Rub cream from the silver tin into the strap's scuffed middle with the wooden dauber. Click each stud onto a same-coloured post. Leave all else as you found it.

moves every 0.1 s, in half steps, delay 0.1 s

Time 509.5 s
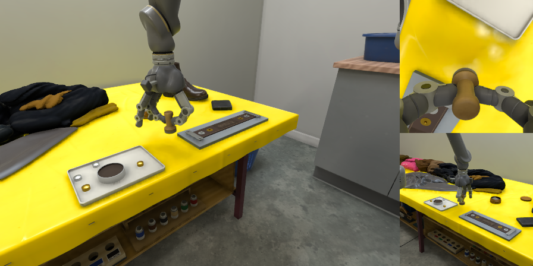C526 R473566397500600500410500543015t500479657i530595676m500517659r470595676e513417354

R421506446
R424510449
R434514456
R447518464
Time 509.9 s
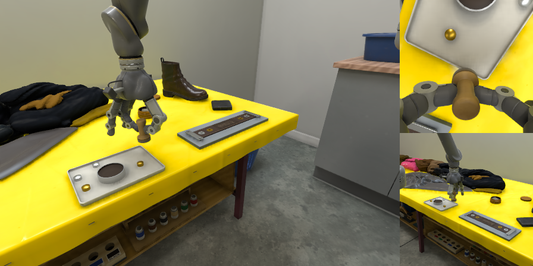C526 R455567385500600500410500543015t500479657i530595676m500517659r470595676e504422345

R466518477
R482516488
R495510496
hold
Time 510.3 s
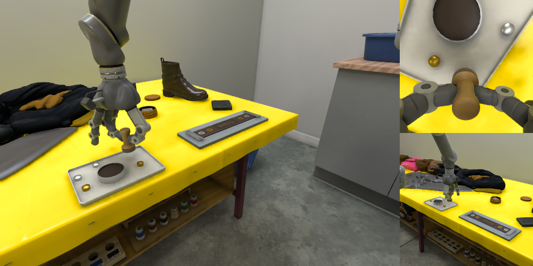C526 R447571380501600500410500543015t500479657i530595676m500517659r470595676e499428341

hold
R500506500
R500514500
R501522502
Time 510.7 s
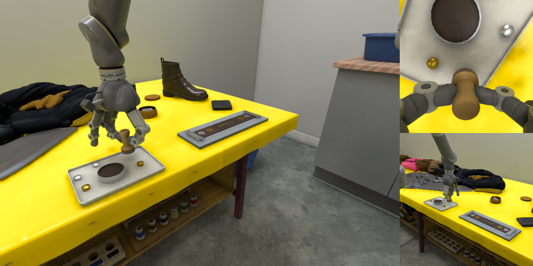C526 R447572380500600500410500543015t500479657i530595676m500517659r470595676e499428342

R503526500
R502520499
R500512500
hold
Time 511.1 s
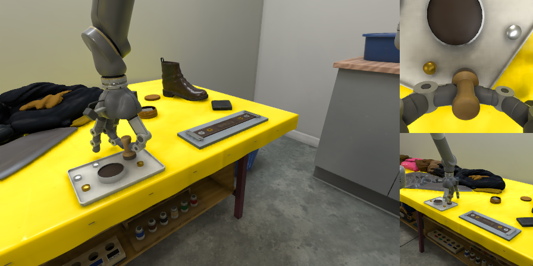C526 R447577380500600500410500543015t500479657i530595676m500517659r470595676e498432343

hold
hold
R500502500t500510496m500481489
Rt500503499m500493497
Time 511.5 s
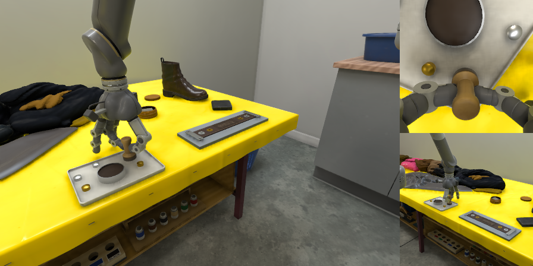C526 R447578380500600500410500543015t500479657i530595676m500517659r470595676e498433343

Rt500499500m500500501
R500500500t500498500m500502500
Rt500497500m500503500
Rt500496500m500504500
Rt500490500i500514493m500511500r500514493
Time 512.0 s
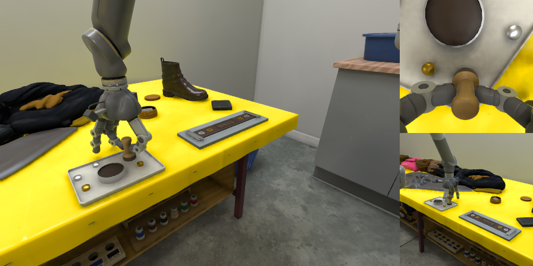C526 R447578380500600500410500543021t500476658i530595676m500520660r470595676e498432343

Rt500492500i500520489r500520489
R500492500t500495500i500522486m500507500r500522486
R500480500i500516489m500502500r500516489
R500464500i500511491r500511491
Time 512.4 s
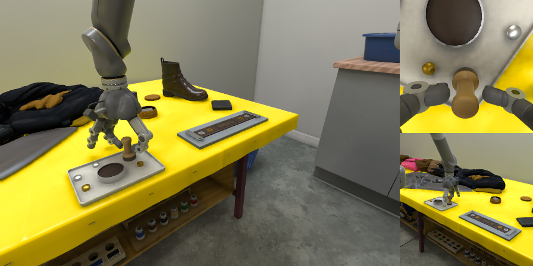C526 R447576380500600500410500543038t500468657i530617663m500530660r470617663e499431342

R500454500i500507494r500507494
R500454500t500500501
R500462500i500503497r500503497e506474488
R502478499e501486492
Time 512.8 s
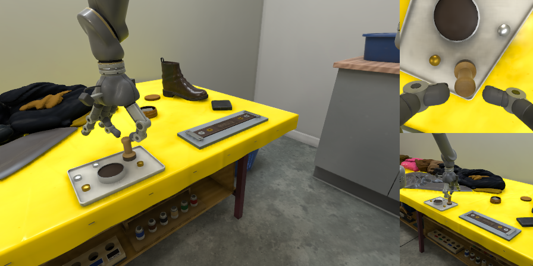C526 R447567380500600500410500543038t500468658i530620661m500530660r470620661e500425341

Re499496496
Ri500503497r500503497
hold
R499500498t500505500i500505495m500496500r500505495
R495494489500498500500m500495500
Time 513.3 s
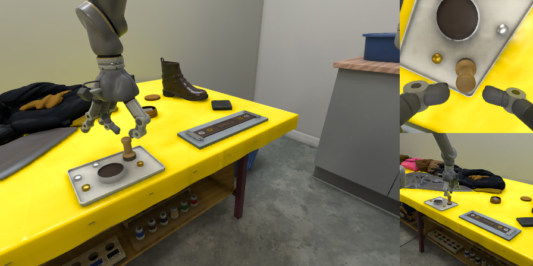C526 R447565379500600500410500543038t500468658i530619662m500530660r470619662e501423340

R486490473500494500500t500505500
R474490447500490500500t500504500m500495500
R465494424500488500500
R458500412500484500500t500503500
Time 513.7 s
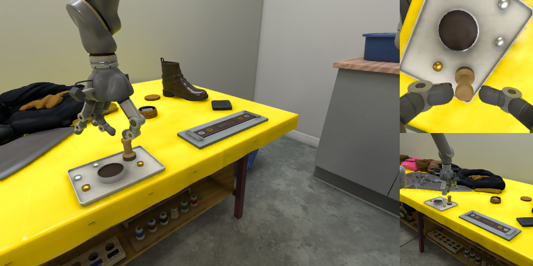C526 R444564373500600500408500539028t500473658i530619662m500525660r470619662e500422336

R457508410500484500500t500499500m500499500
R462530416500484500500t500501499i500504497m500496499r500504497
R466550429500484500500t500499499i500506495m500499500r500506495
R478562452500486500500t500502499i500504497m500497499r500504497
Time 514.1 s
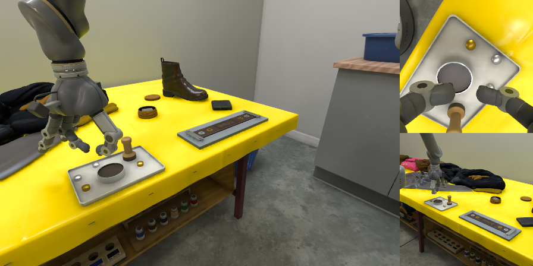C526 R435566354500600500404500528024t500474658i530619662m500522660r470619662e495424326

R488560477500488500500t500502500i500503497m500501501r500503497
R496546491498492501500
R500530497
R500512500501498502500
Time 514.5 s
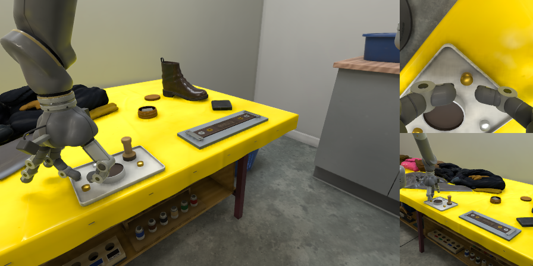C526 R431579347501600500402501519022t500476658i530624658m500521660r470624658e490434324

R500502500
hold
R501500502
hold
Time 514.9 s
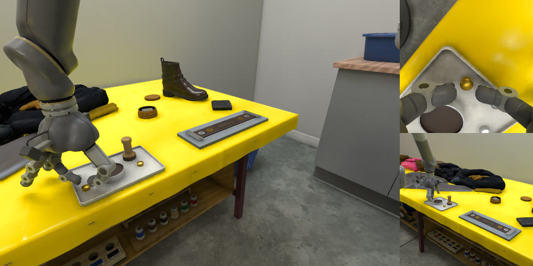C526 R431581347500600500402500518022t500476658i530624657m500521660r470624657e490435324

hold
R500508500t500505500m500495500
R500514500
R500512500m500495500
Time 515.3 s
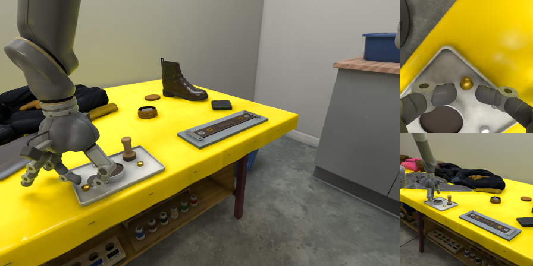C526 R431581347500600500402500518020t500477658i530624657m500520660r470624657e490436324

R500506500t500504500m500495500
Rm500495500
Rt500499500m500498500
Rt500500499i500499501m500497498r500499501
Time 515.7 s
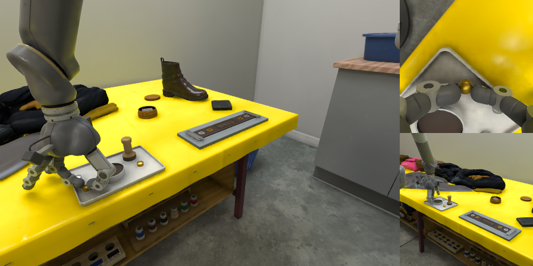C526 R431583347500600500402500518011t500481658i530624657m500515661r470624657e490437324

Rt500502498i500493506m500495497r500493506
Rm500496497
Rt500504498i500492506m500495498r500492506
R500498500i500492506r500492506
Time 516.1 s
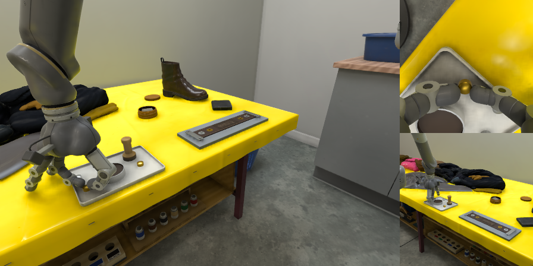C526 R431583347500600500402500518010t500481658i530619662m500514660r470619662e490437324

R501482502i500492506r500492506
R502462503500502500500i500492505r500492505
R511434512500504500500i500492505r500492505
R522416521500508500500i500493504r500493504
